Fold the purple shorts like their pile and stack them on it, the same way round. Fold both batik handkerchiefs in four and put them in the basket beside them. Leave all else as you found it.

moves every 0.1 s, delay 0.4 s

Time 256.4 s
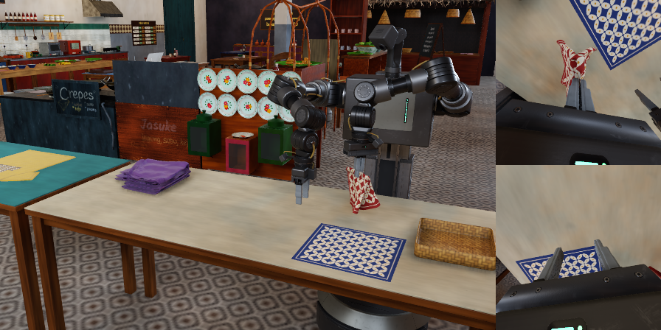C516 R546646623500600500544500590059e531556680 L597627636500600501403500477002e655536628

hold
hold
hold
hold
hold
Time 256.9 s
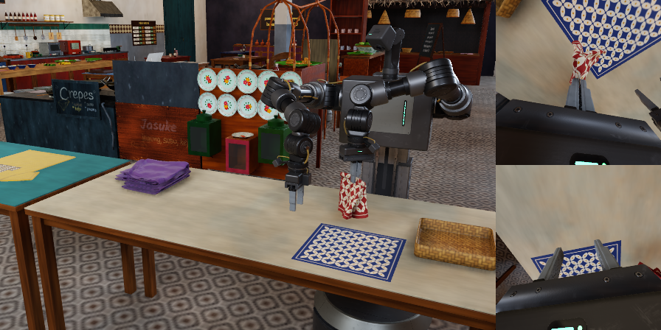C516 R542646615500600500544500590059e528556671 L593627627500600501403500477002e651537620

hold
hold
hold
hold
hold
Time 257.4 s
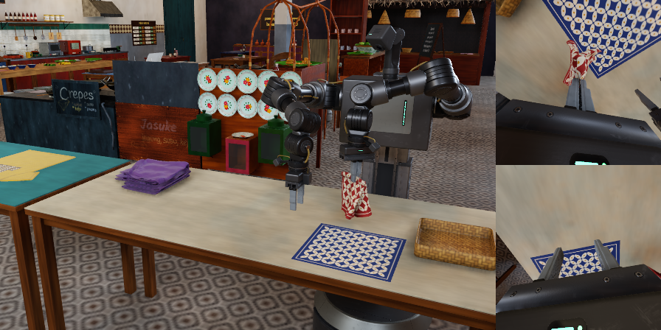C516 R542646615500600500544500590059e527556671 L593627627500600501403500477002e651536620

hold
hold
hold
L501499500
L507498497500498500500
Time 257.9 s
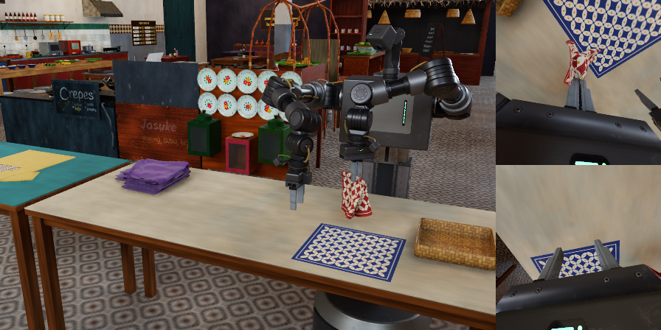C516 R542646615500600500544500590059e528556671 L593627627500600501403500477002e651536620

L515496493500495500500
L524493489500492500500
L530492486500490500500
L532492485500489500500
L532492485500488500500
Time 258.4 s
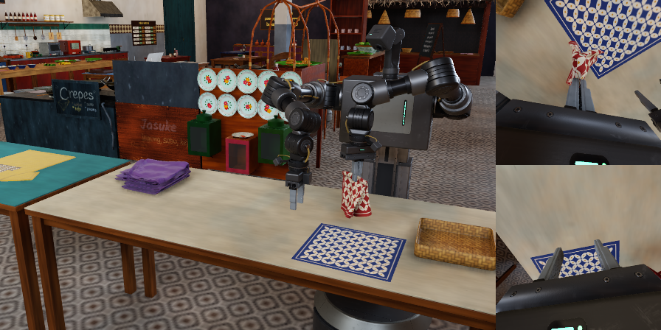C516 R542646615500600500544500590059e528556671 L596626626500600500404500474002e654536618

L532493485500488499500
L532494484500489499500
L533495484500489500500e533494491
L533496483500488500500e533490494
L533498483500488500500e531488497
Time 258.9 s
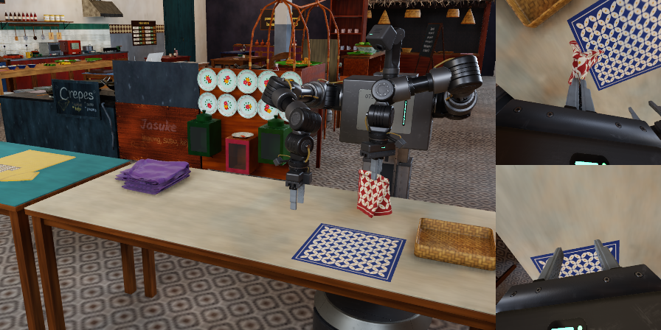C516 R542645615500600500544500590059e528556671 L612622619500600500411500455002e670534611

L532499484500489500500e531493496
L532500483500489500500e531498495
L531500482500488499500
L531500480500488499500
L530500479500488500500
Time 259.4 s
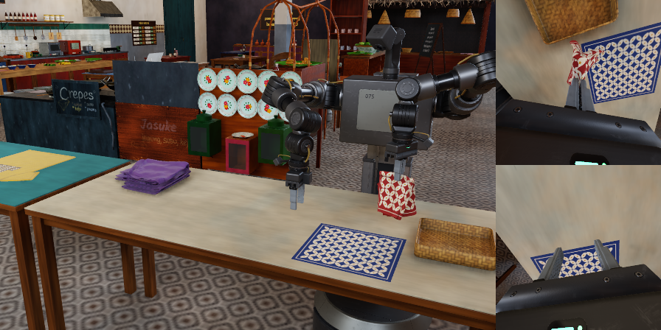C516 R542645615500600500544500590059e528556671 L629621610500600500421500438002e687530607

L530500479500488500500
L529500479500488500500
L529499478500489500500
L528499477500489500500
L528500477500488499500e523501502
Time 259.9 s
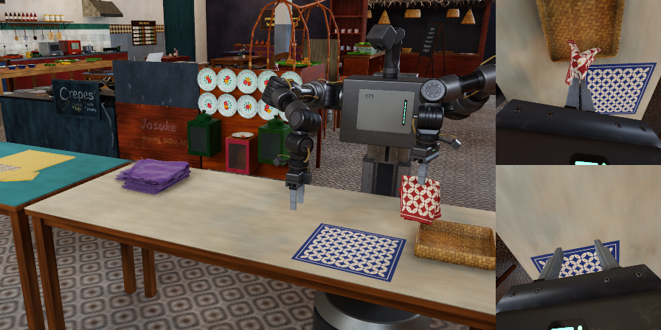C516 R542645615500600500544500590059e527556671 L645621600500600500436500423002e703531605

L527500478500489499500e520501502
L521500482499491500500e516501502
L515500487499494500500
L508500494
L502499498500499500500
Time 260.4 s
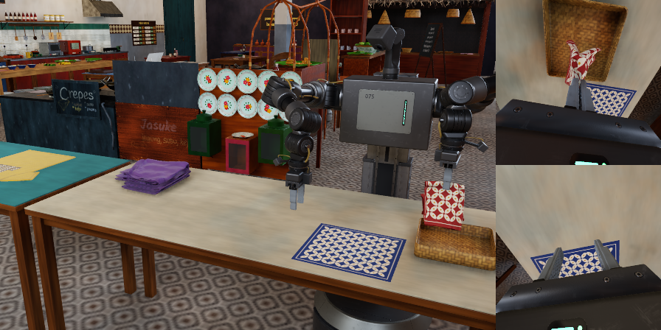C516 R542645615500600500544500590059e527556671 L660621589500600501453501412002e716533606

hold
hold
hold
hold
hold
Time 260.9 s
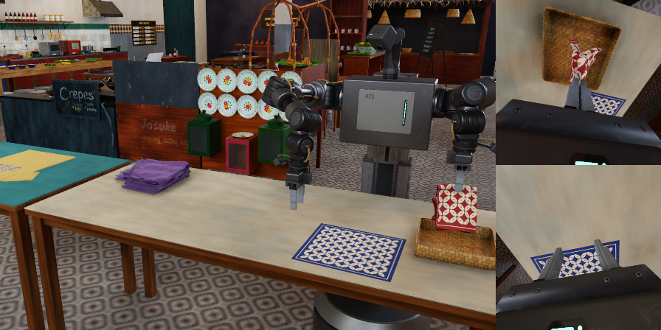C516 R542645615500600500544500590059e527556671 L664621585500600500458500409002e719533606

hold
hold
hold
L501504497
L502507493
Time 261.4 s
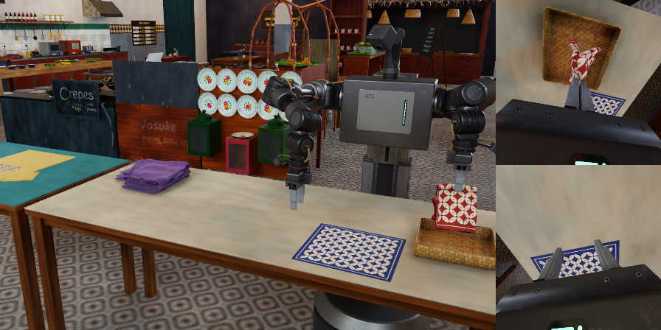C516 R542645615500600500544500590059e528556671 L664621585500600500458500409002e719533606

L502511489
L502514487
L501516486
L499515485
L498515485
L496514485
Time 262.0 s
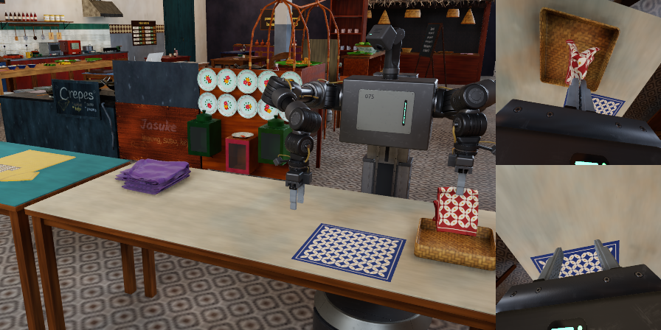C516 R542645615500600500544500590059e528556671 L664624582500600500458500409002e718536605

L494513485
L493512485
L493512485
L494513486499500500500
L497514493495500502500
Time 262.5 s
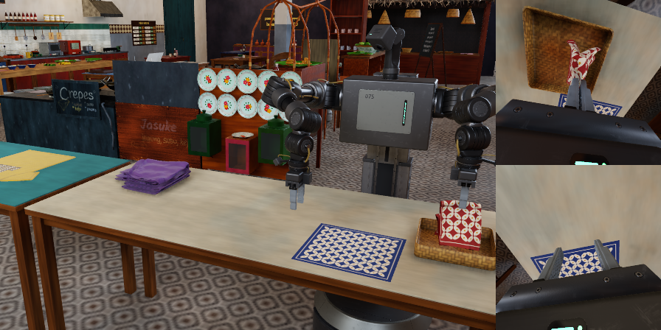C516 R542645615500600500544500590059e527556671 L663632574500600501458500409002e713542602

L501515501491499504500
L505513509490499505500
L506511513491500504500e524503502
L506509515492500504500e522501503
L506509516492500504500
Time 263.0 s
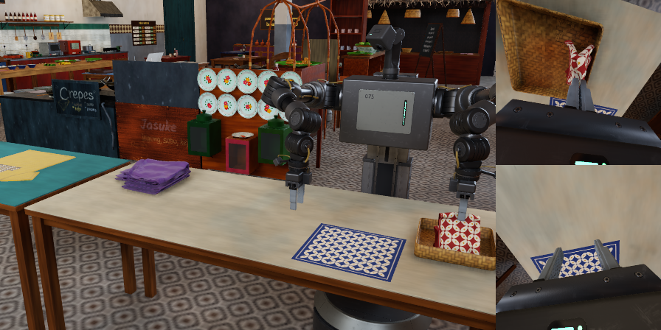C516 R542646615500600500544500590059e528556671 L660639568499600496458496409002e712547600

L507509516493500504500
L508509516493500503500
L508509515493500503500
L507510515492500504500
L506511515492500504500
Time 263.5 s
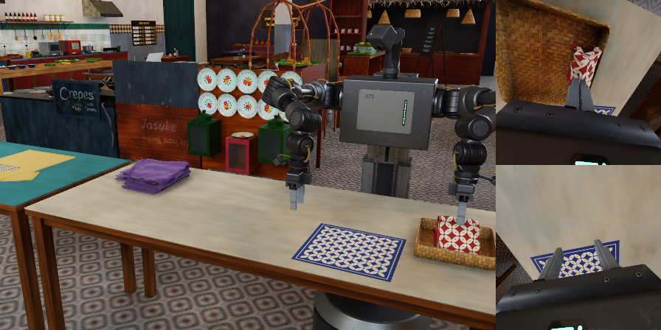C516 R542646615500600500544500590059e528556671 L664645575491598480460478411002e724549602

L506512515493500503500e514515501
L506512514494500503500e514520501
L507512514494500503500e513521501
L507512514494500503500e510517501
L507512514493500503500e508516501
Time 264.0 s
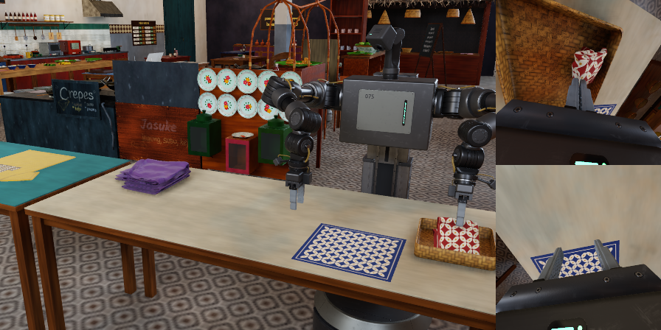C516 R542645615500600500544500590059e528556671 L667650583486593467462464415002e731555603

L506513513493500503500e506514502
L506513513494500503500e506516500
L506513514494500503500
L506513513494500503500
L505510510495500502500
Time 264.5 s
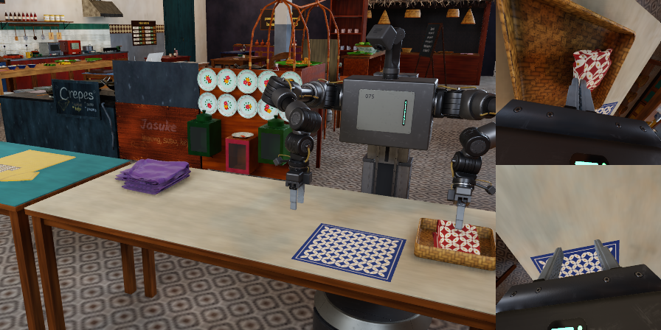C516 R542645615500600500544500590059e528556671 L671656590481588457464453420002e736564603

L504507507496500501500
hold
hold
L500500500
hold
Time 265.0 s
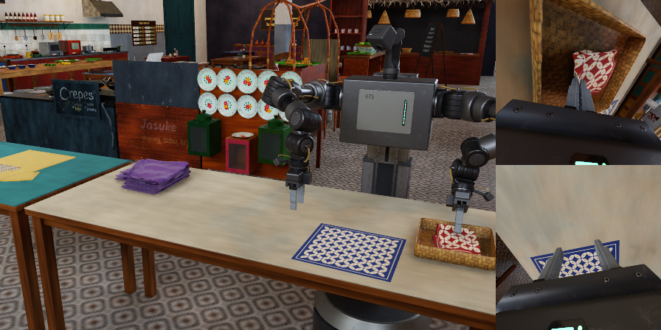C516 R542645615500600500544500590059e528556671 L673662596477583449466444425002e738572604

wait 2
L501501504
L502502507
L503502508
L503502507
L502501505
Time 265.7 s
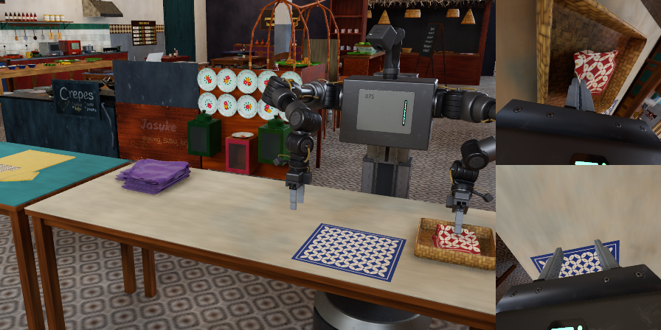C516 R542645615500600500544500590059e528556671 L674663597477582448466443425002e739573604

hold
L500500500
hold
hold
hold
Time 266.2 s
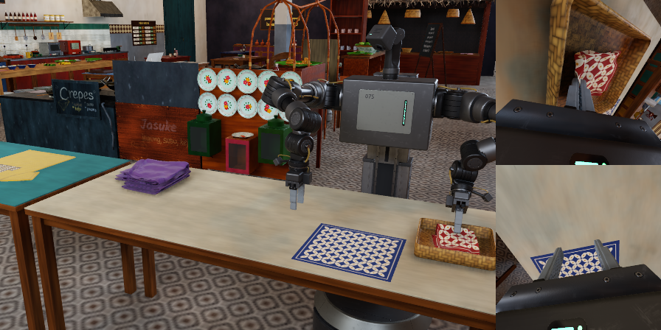C516 R542645615500600500544500590059e528556671 L675664600477582448466443425002e738574604

hold
hold
L500500500500500501514
hold
L501500500500500500500
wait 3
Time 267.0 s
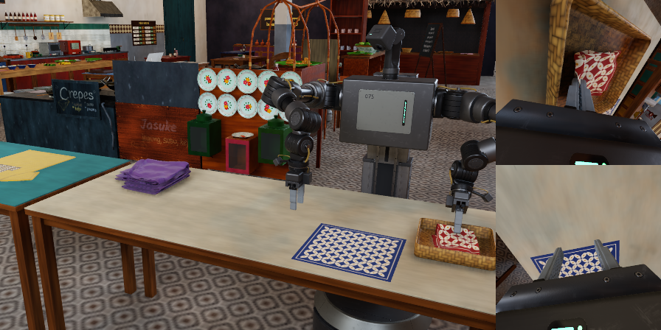C516 R542645615500600500544500590059e528556671 L675664600476582448467443425013e740575605

hold
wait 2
L500499501
L501496504
L503493507e497497499
L504488510e493495498
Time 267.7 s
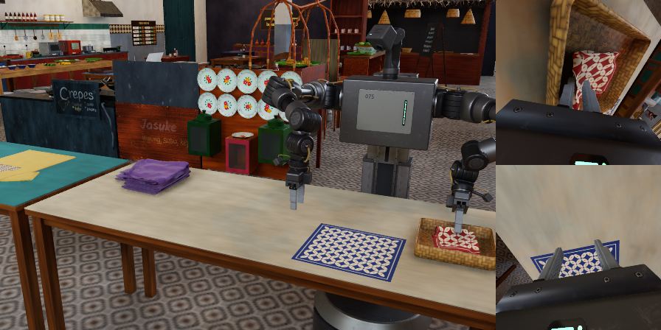C516 R542645615500600500544500590059e528556671 L675664600477582448466443425016e740575604

L505485512500500500503e486488495
L503482509502500499500e480474493
L501480505504500498505e477455495
L499479500507500496500e485454499
L498480497509500495504e499465504
